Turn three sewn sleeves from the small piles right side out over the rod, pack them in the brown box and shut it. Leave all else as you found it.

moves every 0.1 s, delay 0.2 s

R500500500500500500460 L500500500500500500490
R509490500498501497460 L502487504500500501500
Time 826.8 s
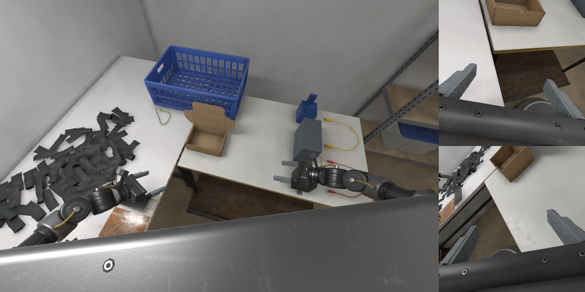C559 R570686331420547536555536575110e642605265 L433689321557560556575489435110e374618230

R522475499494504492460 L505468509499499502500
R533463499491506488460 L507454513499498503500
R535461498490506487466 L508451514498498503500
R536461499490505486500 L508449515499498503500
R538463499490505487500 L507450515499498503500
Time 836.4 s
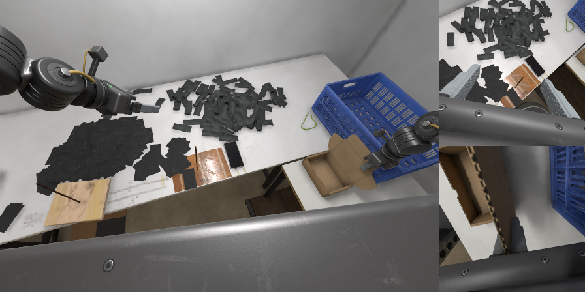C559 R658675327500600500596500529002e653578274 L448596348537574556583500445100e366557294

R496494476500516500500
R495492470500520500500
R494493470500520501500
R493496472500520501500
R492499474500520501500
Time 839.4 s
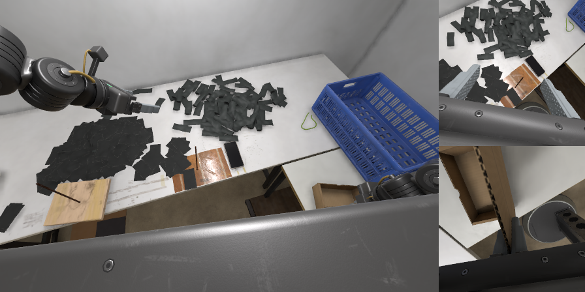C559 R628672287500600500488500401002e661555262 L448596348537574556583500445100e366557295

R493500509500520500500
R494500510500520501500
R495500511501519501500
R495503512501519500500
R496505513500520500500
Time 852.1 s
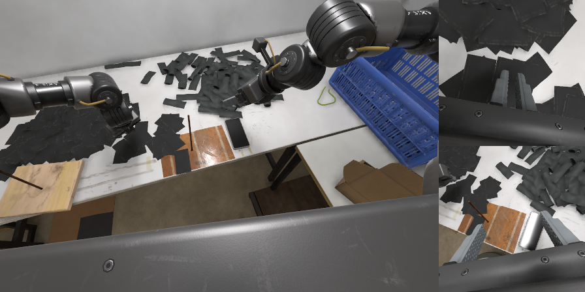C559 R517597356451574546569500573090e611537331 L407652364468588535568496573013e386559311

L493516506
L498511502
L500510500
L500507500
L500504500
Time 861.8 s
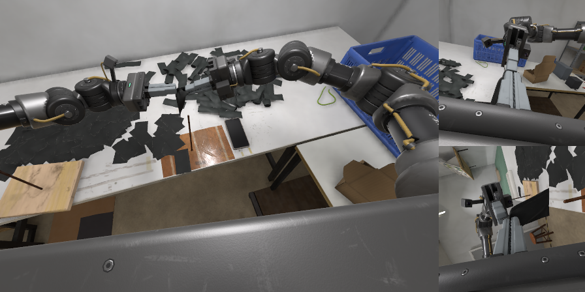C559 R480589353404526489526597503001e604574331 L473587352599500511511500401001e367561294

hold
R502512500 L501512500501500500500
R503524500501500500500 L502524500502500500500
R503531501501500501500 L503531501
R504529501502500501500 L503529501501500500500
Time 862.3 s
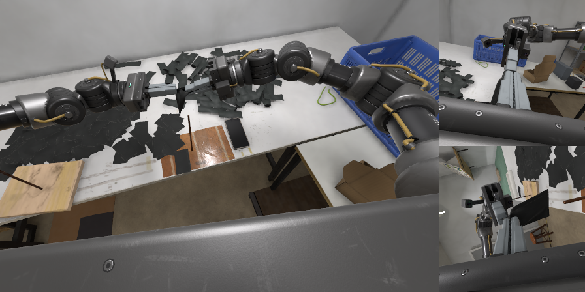C559 R480591353404526489526596503001e604574331 L473588352599500511511500401001e367562294

R502526500 L502526500501500501500
R501520500 L500521499
R499518499 L498518499
R499518499 L498518499
R499518500 L499518500
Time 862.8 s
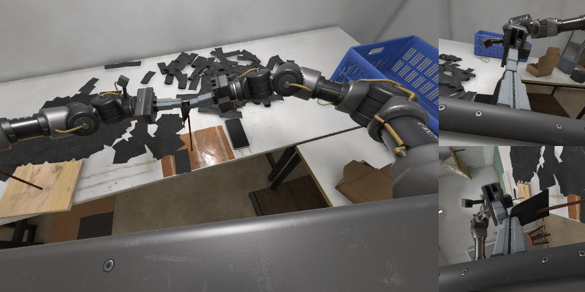C559 R481605353404526489525597505001e603582328 L475602352599500511511502401001e370570296

R499518500 L499518500
R499518500499500500500 L500518499499500500500
R498518499 L499518499
R499518499e497505499 L499518499
R499518498 L499518499
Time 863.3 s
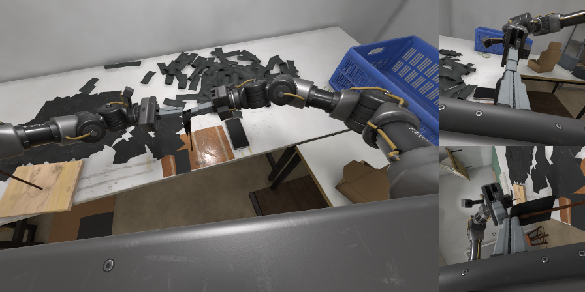C559 R481614353404526489525597505001e602586327 L474611352599500511511502401001e372576296

R499518498499501500500 L499518497
R499519497 L499518497499500500500
R499519497 L498518497
R499518497 L498518498
R499519497499500499500 L498518498
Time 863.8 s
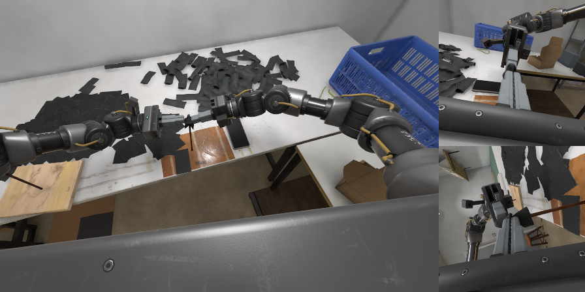C559 R480623352404525489525597503001e600590326 L474620351599500511511501401001e375581296

R499519497 L499518498499500500500
R500518497 L499517498
R500516498 L498515498
R499514498 L498514497
R499513499 L499513498
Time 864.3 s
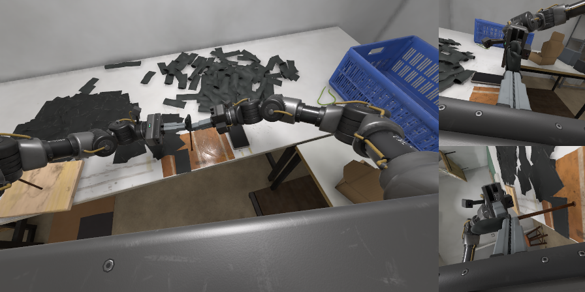C559 R479632351404526489526597503001e598595324 L473630350599500511511500401001e377587295

R499512498 L500512498
R500510499 L499510499
L499507499
hold
R500504500
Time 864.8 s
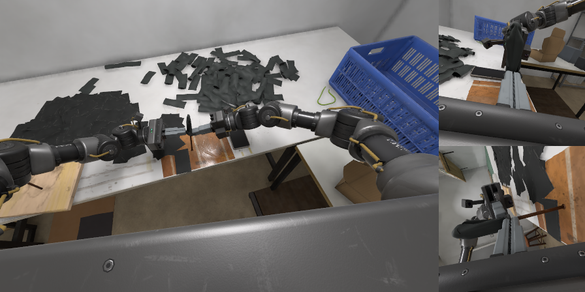C559 R479638350404525489525597503001e596598323 L473635349599500511511500401001e379591294

hold
hold
L498504499499500501514
L498504499499500501511
L498504500
hold
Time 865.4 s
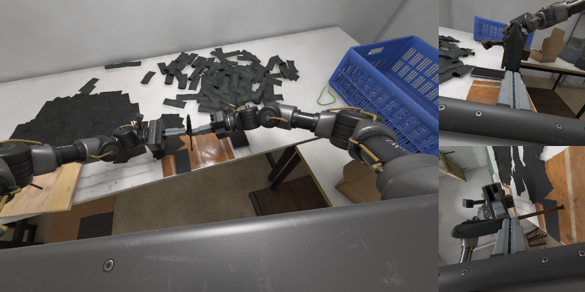C559 R479639350404525489525597503002e596598323 L473636349599499511511500401001e379592294

R500500499500500500515
R500500499500500500508
hold
hold
hold
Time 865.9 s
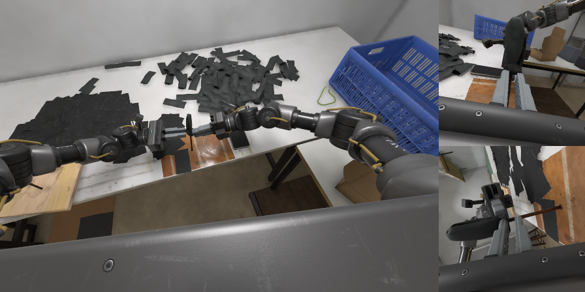C559 R479639350404526489526597503017e596598323 L472636349599500511511500401012e379591294

hold
L497500499500500500538
L490500499
R506498501 L490495500498500502500
R516495502 L498487502495500505500e490475506
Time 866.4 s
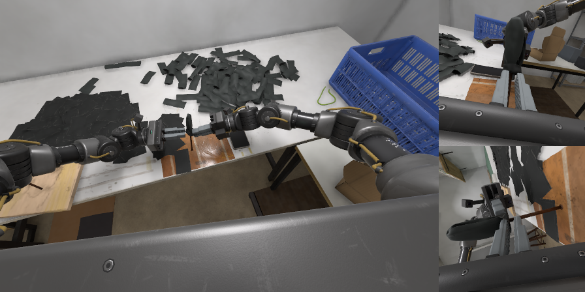C559 R479639350404526489526597503009e596598323 L471637349599500511511500401014e379591294

R523491503500500500531 L506480503493500508500
R524486503 L509478503491499509500
R519473502 L513484503493499507500
R511458501 L520495503496500504500
R503451500 L526503503
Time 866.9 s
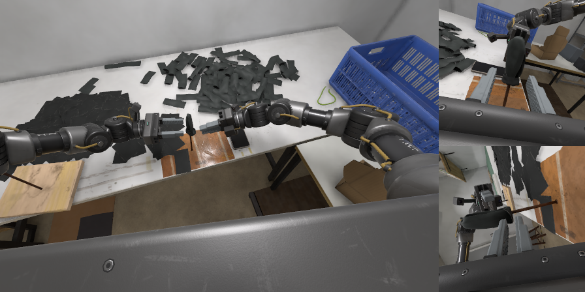C559 R488635351404526489526597502020e602595322 L472629350599512512513490401050e374580296

R498451500 L530505504
R496464499503498497500 L523505503500500500463
R496480499508496492500e497472514 L512502501
R496494499511496488500
R496498499512496486500 L499500500
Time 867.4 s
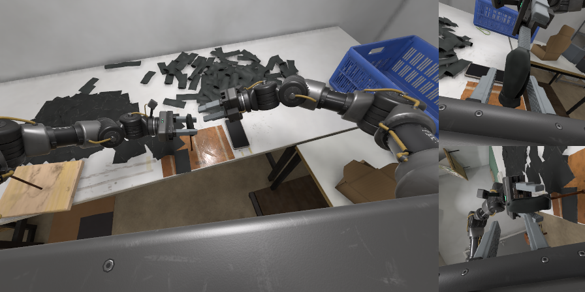C559 R488613351405529489529596506040e609585324 L484630352598514511513488402048e381580302

R496499498512495486500
R497500499512495486500
R497500500513495486500 L500504499500500500497
R496499499513495486500 L499511498500500500497
R495499499513495486500 L498517498500500500497
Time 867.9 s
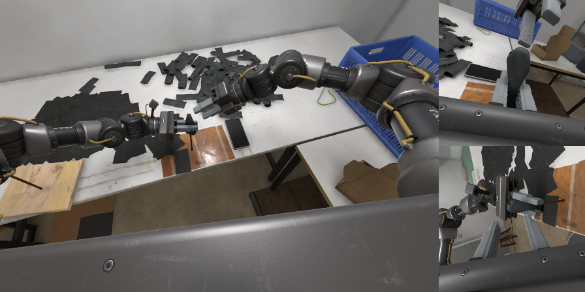C559 R487612350416553490549583528040e604571332 L484630352598514511513489402010e381580302

R495501500512496485500 L498518498
R495501500512496486500 L497522497
R494501501512495486500 L497525497
R494501502512495486500 L496529496
R494501502512496485500 L496530496
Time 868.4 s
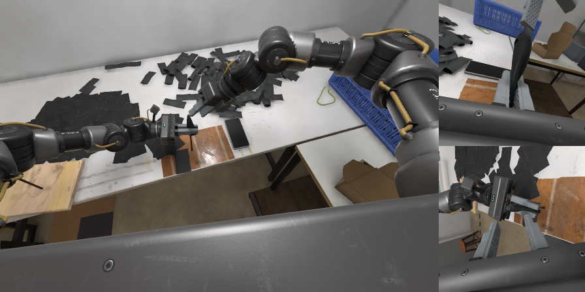C559 R484613350432574498564560549040e593557339 L484636352598513511513490401008e383584302

R494500501512496486500 L495532496498500501504
R494500502513495486500 L496530496
R494500502512495486500 L496526496
R494500502512496486500e462473500 L498515498
R495498500513496486500e459471497 L499501500501500500497
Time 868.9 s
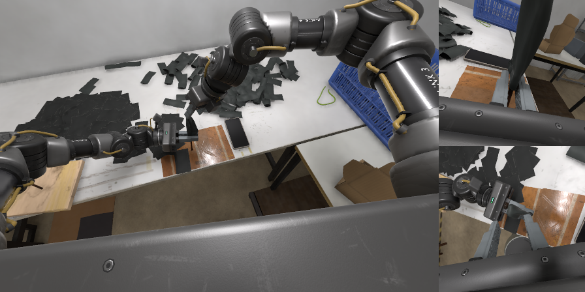C559 R482612350452587511570530565040e577544342 L483647350598514511513488402012e386591301

R496497499513495486500e459475495
R497498500510496489500
R498499501505498494500 L500500501
hold
hold
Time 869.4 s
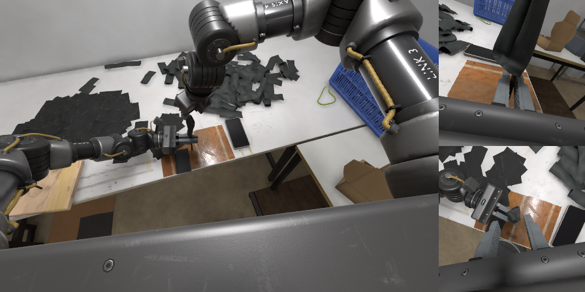C559 R480611351471592526568501573040e559532341 L483648349598514511513489401009e387592300

hold
hold
hold
hold
hold
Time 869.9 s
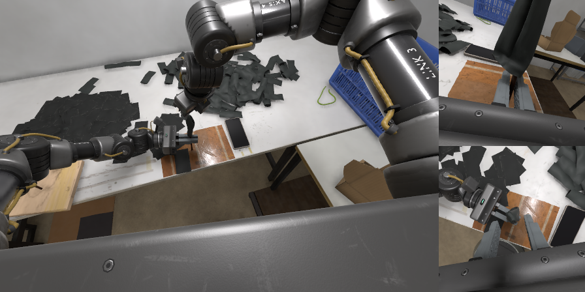C559 R480611351472592526568500573040e557531340 L483648349598514511513489401009e387592300

hold
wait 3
R500500499
hold
hold
hold
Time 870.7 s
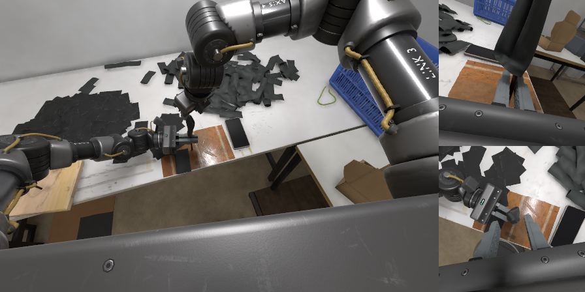C559 R480612350471592526568500573040e557532340 L483648349598514511513489401009e387592300

R498507501 L499500500500499500531
R497515502
R496520502 L500500499500500500500
R496519502 L499499499
R496519502 L490498498
R496517502500500500474 L480497498
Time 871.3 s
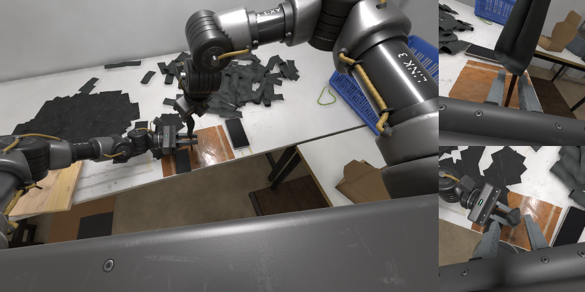C559 R478616351472592526568500573040e556535341 L482648349598514512513489402028e387592299

R498511501 L475496497
R499504500 L474496497
L474496496
L476497496
R500500499500500500497 L485498498
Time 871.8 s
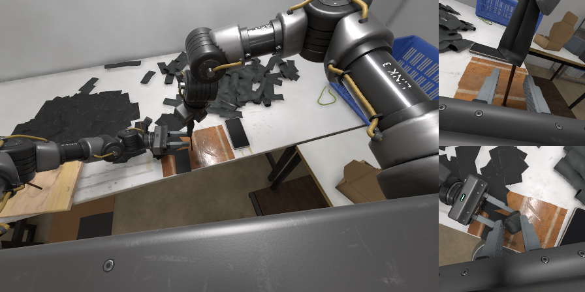C559 R477623352472592526568500573020e554540341 L473647348598514512513489402040e381590296

R500500499500500500493 L494499499
hold
R499500499501500500503
hold
hold
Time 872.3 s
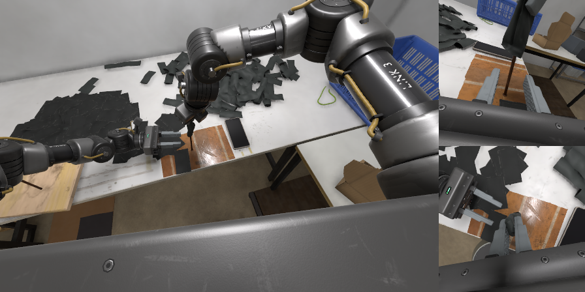C559 R477623352471592526569501573010e555541341 L466646347598514511513489401040e377588294

hold
hold
hold
R499499499500500500497 L487483499500500500497
L474468500499499500500
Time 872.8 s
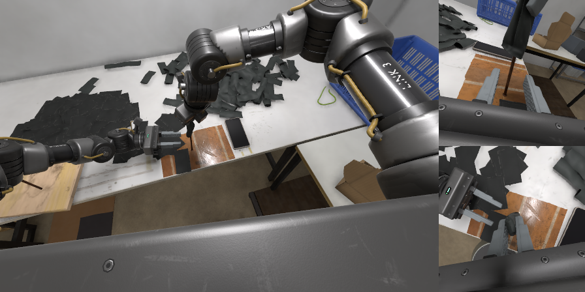C559 R477623352472592527569500573014e554541341 L466646347598514511513489401040e377588294

L472472503497494502500e475472488
R499499499500499500497 L481487504494489503497e481482487
L487497507492485503500e485490486
R499497499 L488499508491483503497
R500488500 L488501508491482504500
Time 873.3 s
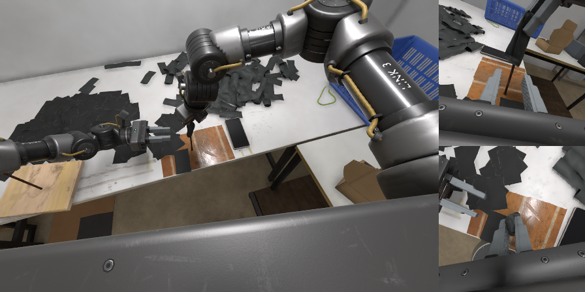C559 R477624352472592526569500573011e554541341 L457637348597517519522485404033e368579289

R500477502 L487503508491483504497
R500470503 L487504508491483504500
R501469504 L487504509491483504497
R502465504500500500497 L486504509491482504500
R504461505 L486504509491483504497
